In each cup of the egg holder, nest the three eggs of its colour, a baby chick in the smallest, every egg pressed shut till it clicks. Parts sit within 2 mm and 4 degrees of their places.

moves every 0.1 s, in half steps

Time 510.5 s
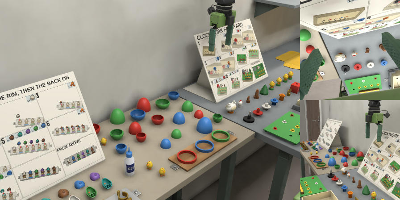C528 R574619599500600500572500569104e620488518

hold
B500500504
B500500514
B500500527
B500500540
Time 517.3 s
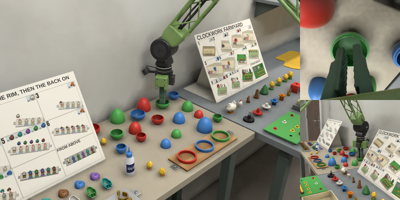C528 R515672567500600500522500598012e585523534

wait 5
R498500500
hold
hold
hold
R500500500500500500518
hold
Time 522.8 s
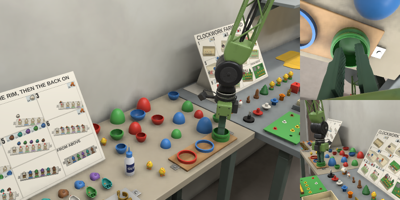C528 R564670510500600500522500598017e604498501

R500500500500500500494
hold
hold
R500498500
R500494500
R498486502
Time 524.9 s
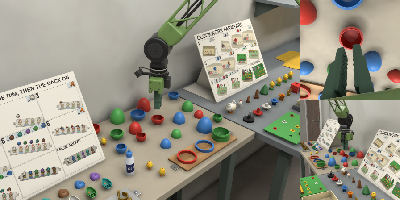C528 R506660536500600500522500598012e585515513

R418510537
R434510530
R453512521
R473514512
R488510505
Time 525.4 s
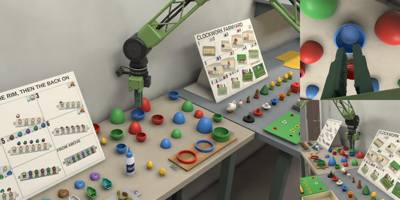C528 R490663544500600500522500598012e575526517

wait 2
R500500500
hold
R500506500
R500514500
R500522500
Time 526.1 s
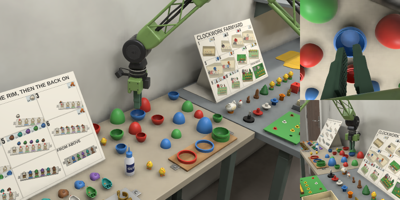C528 R490665544500600500522500598012e574527518

R500528500
R500526500
R500520500
R500512500
R500508500
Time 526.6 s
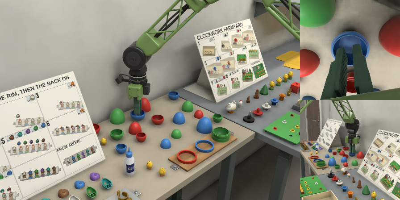C528 R490671544500600500522500598012e572530518

R500504500
hold
hold
R500500500500500500518
hold
hold
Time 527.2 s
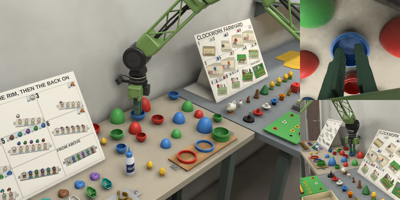C528 R490672544500600500522500598023e572531519

hold
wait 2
R500498500
R500492500
R502482498
R506470496
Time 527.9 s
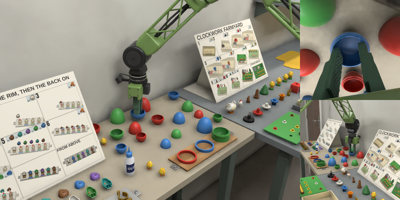C528 R490670544500600500522500598027e573529518

R519462483
R540462465
R559466450
R570474439
R576484435
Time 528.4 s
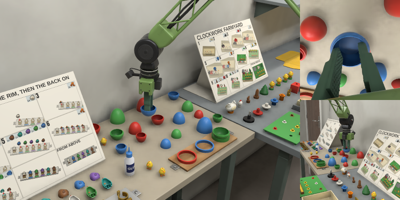C528 R502661533500600500522500598027e583517511

R578490433
R580494431
R580496431
R580500433
R580502433
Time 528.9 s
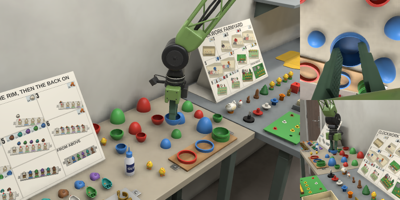C528 R522659516499600500522500598027e594505500

R580502431
R580502431
R572504439
R559504450
R542508463
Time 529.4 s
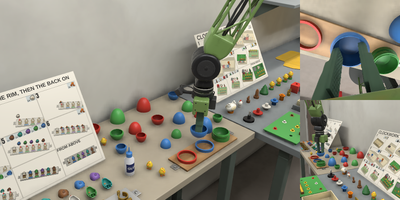C528 R544660497499600500522500598027e603497490

R525508478
R511506489
R506502496
hold
hold
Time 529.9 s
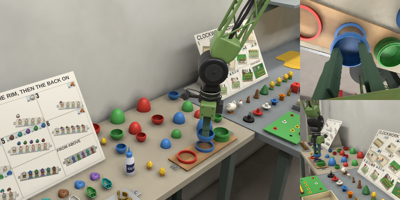C528 R548661494500600500522500598027e603497489

hold
R500514500
R500526500
R500530500
R502526500
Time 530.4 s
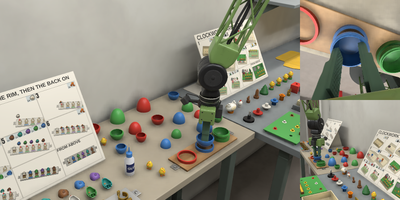C528 R548666494500600500522500598027e600499489

R500522500
R500516500
R500508500
R500504500
hold
hold
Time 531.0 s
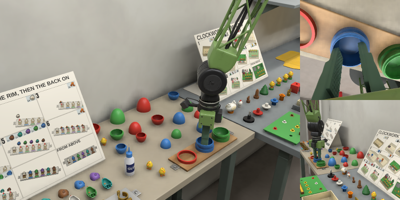C528 R548670494500600500522500598027e597501489

R500502500
hold
R500502500500500500490
R500500500500500500490
R500500500500500500490
R500500500500500500495
hold
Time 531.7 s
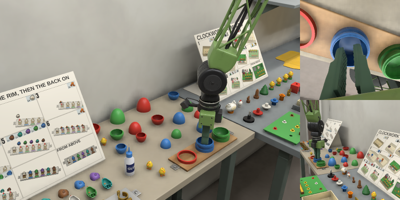C528 R548670494500600500522500598012e597502489

hold
hold
R500496500
R498490500
R492486503
R480484505
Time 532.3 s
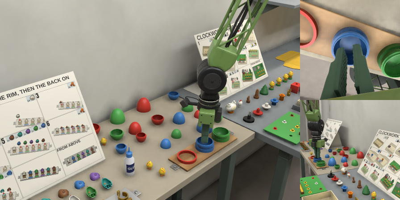C528 R547668494500600500522500598012e598501489

R457484511500500502500
R435486514500500504500
R415490519502500504500
R403492522502500504500
R397496525500500506500
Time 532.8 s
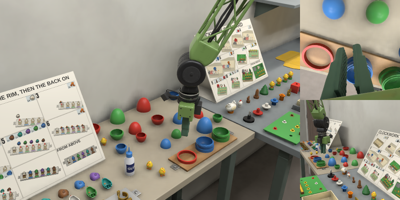C528 R528664499498600501522500598012e593504491

R397496525500500506500
R397498525502500506500
R395500525502500506500
R397500525500500506500
R397500523500500506500
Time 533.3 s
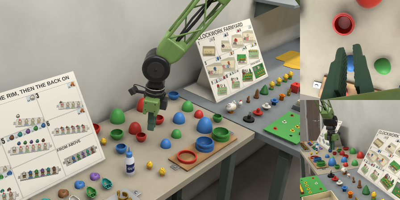C528 R500664505493600501522500598012e581515494

R397500523502500506500
R397502523502500506500
R395502523500500506500
R395500523500500506500
R397502525502500506500
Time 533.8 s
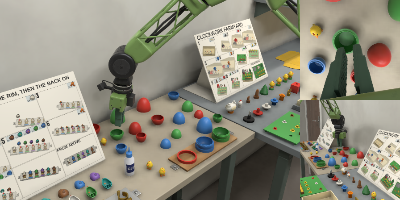C528 R474664511490599502522500597012e568529498

R401500524502500506500
R415500519500500506500
R433500514500500506500
R455500511
R474502508
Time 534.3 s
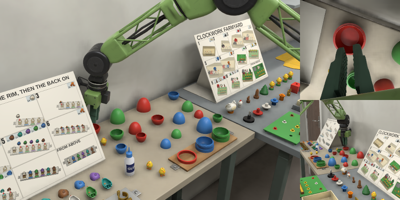C528 R450664516486599503522500597012e558543500

R488500503
hold
R500500500
hold
R500502500
R500508500
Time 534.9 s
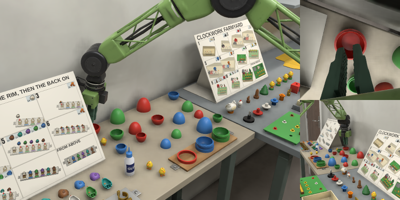C528 R449664517485599503522500597012e558544500

R500518500
R500526500
R500528498
R500524498
R500518500
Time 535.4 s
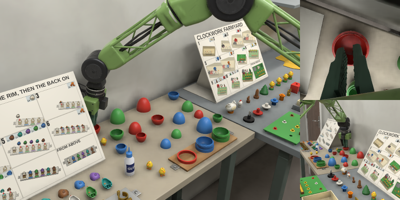C528 R449669517485599503522500597012e556547500

R500510502
R500506500
hold
hold
hold
R500500500500500500518
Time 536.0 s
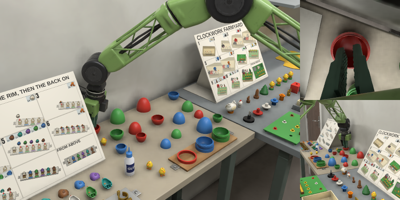C528 R449672517485599503522500597012e555548500

hold
hold
hold
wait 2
R500498500
R500492500
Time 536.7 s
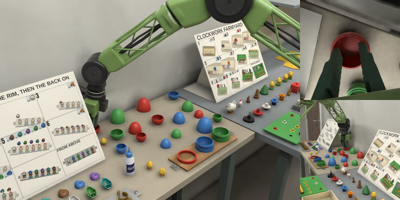C528 R449672517485599503522500597028e555548500

R504480500
R510470497
R527464488
R550464475
R572466465
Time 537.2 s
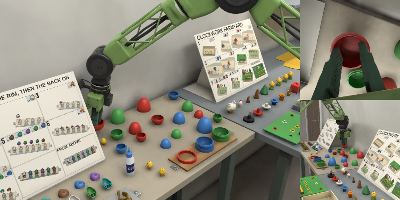C528 R455664514485599503522500597028e561539498

R586476460
R593484456500500500500
R597488454
R597494456
R597498456
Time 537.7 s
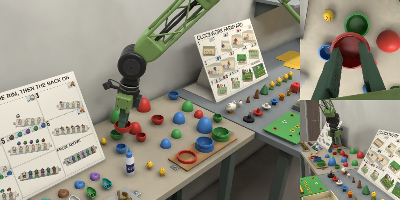C528 R478660503484599504522500597028e576520491

R597498454
R597498456
R597500456
R597500454
R597502454
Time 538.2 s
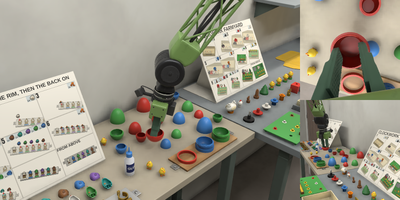C528 R505659491484599504522500597028e590507484

R595504456
R588504460
R572506467
R551508477
R531508484
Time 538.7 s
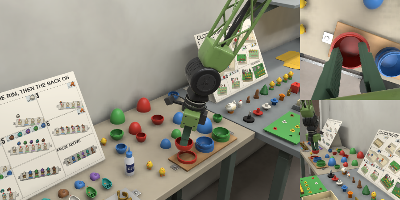C528 R529661480484599504522500597028e599499478

R516506493
R506504498
hold
hold
R500512500
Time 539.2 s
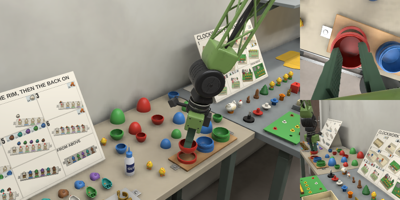C528 R531662479484599503522500597028e599499478

R500524500
R500530500
R500526500
R500522500
R500516500
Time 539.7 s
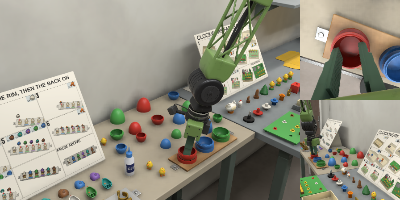C528 R531669479485599503522500597028e594503478

R500508500
R500504502
hold
hold
hold
R500502500500500500490
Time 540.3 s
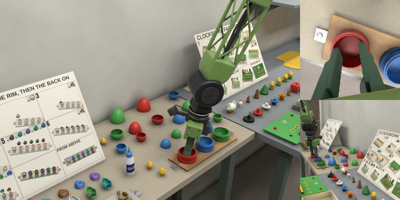C528 R531670479485599503522500597028e593504478

R500500500500500500490
R500500500500500500490
R500500500500500500488
hold
hold
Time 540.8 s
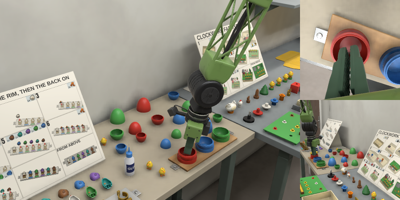C528 R531670479485599503522500597005e593504478

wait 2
R500498500
R500494500
R496488502
R488484507500500498500
R471484514
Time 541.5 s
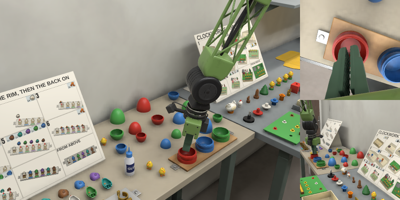C528 R530667480485599503522500597005e594503478

R451486525500500496500
R432490536500500494500
R417492543500500494500
R409496546498500494500
R407498548498500494500
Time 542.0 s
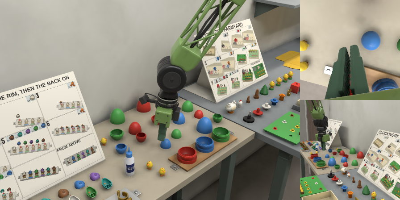C528 R511664490490600502522500597005e587509485

R407500550500500494500
R407500548500500494500
R407502548500500494500
R407502550500500494500
R417502543498500496500
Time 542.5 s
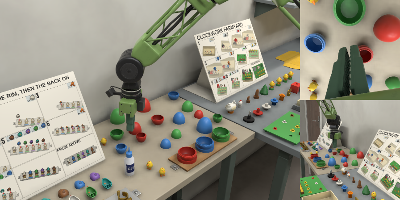C528 R485664503497600501522500597005e572524493

R432500534498500496500
R450500525
R467502516
R485500509500500500500
R494500502
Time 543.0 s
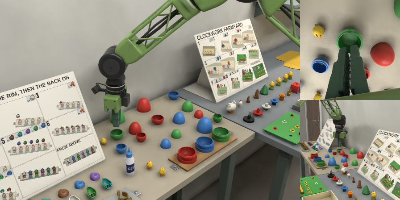C528 R473664509500600500522500597005e565533497

hold
hold
hold
R500510500
R500518500
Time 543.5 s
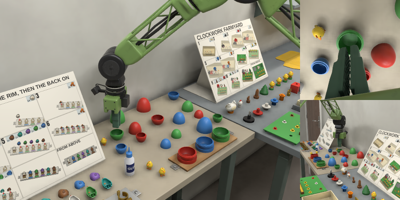C528 R472666509500600500522500597005e565533497

R500526500
R500526500
R500522500
R500516500
R500510498
